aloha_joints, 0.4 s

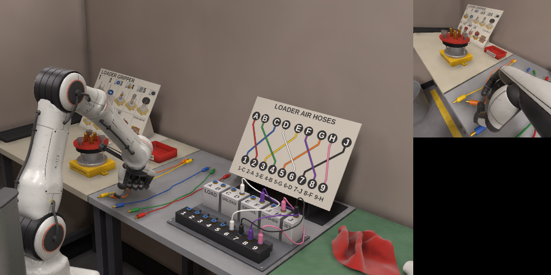R joints 15 14 123 66 32 -78, 614 4 21, 1 39 -92, 100 -3 0, 7, tips 25 46 154, 25 88 157, 9 62 105, -14 57 94, -30 55 85. Torso joints 467. Base. Camera -938 -658 890, 91 21 -36, 23 -97 2
[0.264, 0.251, 2.146, 1.153, 0.556, -1.359, 0.05, 0.025, 0.046, 0.154, 0.025, 0.088, 0.157, 0.009, 0.062, 0.105, -0.014, 0.057, 0.094, -0.030, 0.055, 0.085, 0.467, 0.000, 0.000, 0.000]

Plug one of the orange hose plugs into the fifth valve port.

[0.227, 0.227, 2.200, 1.289, 0.455, -1.370, 0.05, 0.024, 0.046, 0.154, 0.025, 0.087, 0.156, 0.008, 0.062, 0.106, -0.014, 0.057, 0.094, -0.031, 0.055, 0.085, 0.467, 0.000, 0.000, 0.000]
